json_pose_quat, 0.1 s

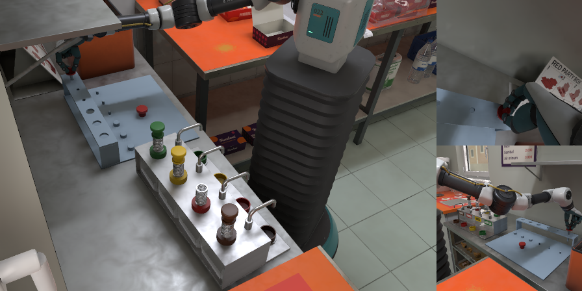R 393 -784 947, 0 0 -100, 67 -74 0, 5, tips 16 36 124, 24 59 125, 6 54 124, -9 40 59, -21 40 53. Base. Camera 1319 331 1834, -66 -35 -67, -52 85 7
{"arm": {"position": [0.393, -0.784, 0.947], "rotation": [0.000, 0.933, 0.360, -0.002], "gripper": 0.005, "thumb": [0.016, 0.036, 0.124], "index": [0.024, 0.059, 0.125], "middle": [0.006, 0.054, 0.124], "ring": [-0.009, 0.040, 0.059], "little": [-0.021, 0.040, 0.053]}, "base": [0.000, 0.000, 0.000]}

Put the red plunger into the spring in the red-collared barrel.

{"arm": {"position": [0.392, -0.784, 0.976], "rotation": [-0.001, 0.933, 0.360, -0.001], "gripper": 0.000, "thumb": [0.016, 0.047, 0.121], "index": [0.022, 0.053, 0.123], "middle": [0.006, 0.049, 0.122], "ring": [-0.010, 0.040, 0.058], "little": [-0.021, 0.041, 0.052]}}
